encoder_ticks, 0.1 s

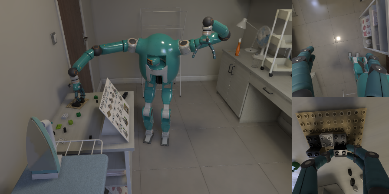R joints 81 79 -83 51 -66 72 -12, 522 -567 792, -1 10 -99, -100 4 1, 26, tips 0 -22 144, 12 22 146, -12 22 146. L joints 86 114 -28 117 -61 102 -52, 359 379 1152, 22 0 -97, 0 -100 0, 126, tips 0 75 145, 12 -74 147, -12 -74 147. Torso joints 427. Base. Camera 1823 255 1618, -85 -18 -49, -20 98 -1
2970,2945,1104,2624,1303,2865,1907,26,0,-22,144,12,22,146,-12,22,146,3024,3349,1734,3380,1350,3213,1459,126,0,75,145,12,-74,147,-12,-74,147,427,0,0,2048

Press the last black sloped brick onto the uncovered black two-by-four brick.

2969,2945,1104,2624,1303,2863,1907,31,0,-24,144,12,25,146,-12,25,146,3024,3348,1735,3379,1350,3214,1460,126,0,75,145,12,-74,147,-12,-74,147,427,0,0,2048
